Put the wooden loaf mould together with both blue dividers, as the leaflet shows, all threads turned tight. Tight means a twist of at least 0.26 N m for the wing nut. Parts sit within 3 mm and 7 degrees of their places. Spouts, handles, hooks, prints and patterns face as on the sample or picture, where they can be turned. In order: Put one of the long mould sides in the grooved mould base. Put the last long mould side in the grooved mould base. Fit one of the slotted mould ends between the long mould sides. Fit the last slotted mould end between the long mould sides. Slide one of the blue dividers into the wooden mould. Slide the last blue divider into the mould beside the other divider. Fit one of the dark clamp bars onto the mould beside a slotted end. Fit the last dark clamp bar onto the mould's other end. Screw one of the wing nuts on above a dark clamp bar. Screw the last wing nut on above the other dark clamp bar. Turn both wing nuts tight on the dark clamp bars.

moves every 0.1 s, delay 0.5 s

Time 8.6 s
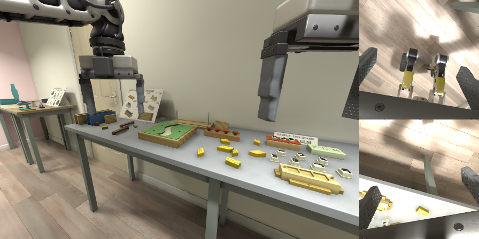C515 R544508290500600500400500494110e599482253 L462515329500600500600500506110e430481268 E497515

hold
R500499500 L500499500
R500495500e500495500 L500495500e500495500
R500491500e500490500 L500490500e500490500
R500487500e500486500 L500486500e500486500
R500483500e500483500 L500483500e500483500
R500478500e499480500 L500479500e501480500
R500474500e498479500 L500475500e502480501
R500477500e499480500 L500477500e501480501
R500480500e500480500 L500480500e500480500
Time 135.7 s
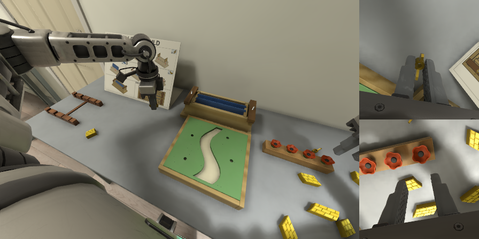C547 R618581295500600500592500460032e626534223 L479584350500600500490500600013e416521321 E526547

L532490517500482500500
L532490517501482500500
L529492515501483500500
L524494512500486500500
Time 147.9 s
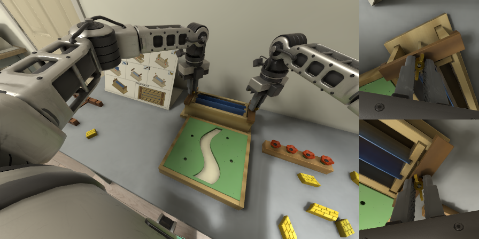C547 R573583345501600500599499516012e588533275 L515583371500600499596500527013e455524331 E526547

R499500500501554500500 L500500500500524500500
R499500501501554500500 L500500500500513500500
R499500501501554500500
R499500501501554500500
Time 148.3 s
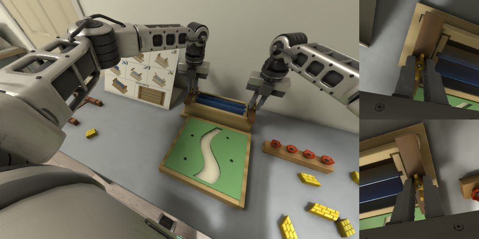C547 R573583345501600500578499438012e588533275 L515583371500600500587500452013e455523331 E526547

R500500501501554501500
R500500501501554501500
R500500501501552500500
R500500501501540500500
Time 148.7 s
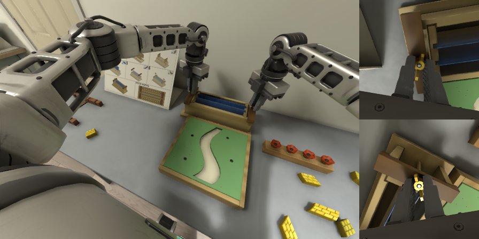C547 R573583345501600500507500400012e587534275 L515583371500600500568500426013e455524331 E526547

R500500501501525500533 L501500500500500500533
R500500501500512500500
R500500500500504500500 L500500500
hold
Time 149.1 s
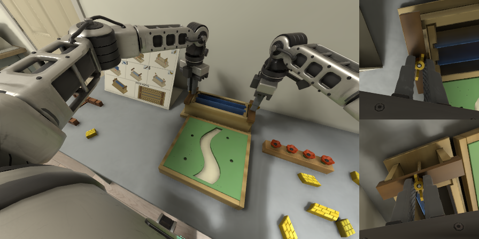C547 R573583345501600500432500427012e587534275 L515583371500600500568500426013e455524331 E526547

R500500500500497500500 L499500500500497500500
R500500500500483500500 L500500500500483500500
R500500500500467500500 L500500500500468500500
R500500500500457500500 L500500500500458500500
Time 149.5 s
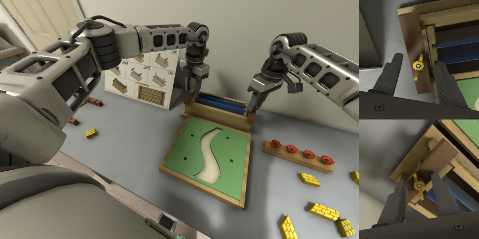C547 R573583345500600500412500453045e587535275 L515583371500600500568500426046e455524331 E526547

R500500500500452500500 L500500500500452500500
R500500500500450500500 L500500500500450500500
R500500500500450500500 L500500500500449500500
R500500500500450500500 L500500500500449500500
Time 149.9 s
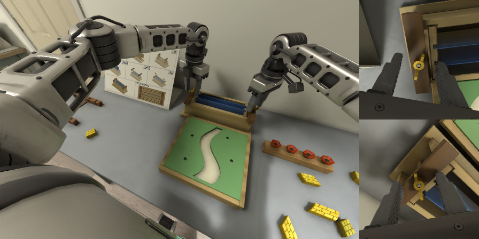C547 R573583345501600500422500438045e587534275 L515583371500600500580500440046e455524331 E526547

R500500500499450499500 L500500500500450500500
R501500500499449499500 L500500500500450500500e501496500
R500500500500449500500 L500500500500449500500
R500500500500450501500 L500500500500449500500
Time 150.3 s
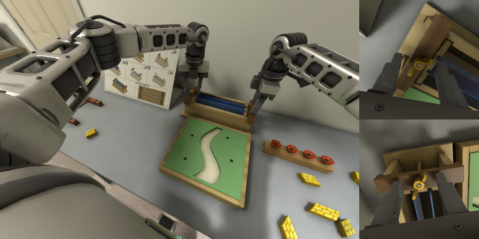C547 R573583345500600500483500401045e587533275 L515583371500600500600500508046e455523331 E526547

R500500500499450500500 L500500500500450500500
R500500500500449500500 L500500500500450500500
R500500500500449500500 L501500500500450500500
R501500500500450500500 L501500500500449500500
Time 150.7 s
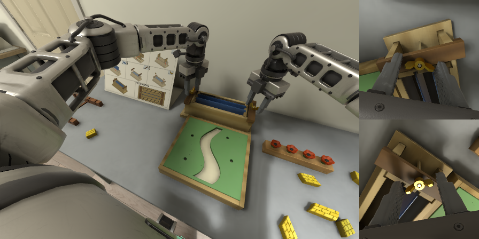C547 R573583345501600500557499418045e588533275 L515583371500600500566500575046e455523331 E526547

R500500500499450500500 L500500500500449500500
R500500500499450500500 L499500500500450500500e500496500
R499500500500449500500 L500500500500450500500
R500500500500449500500 L500500500500450500500
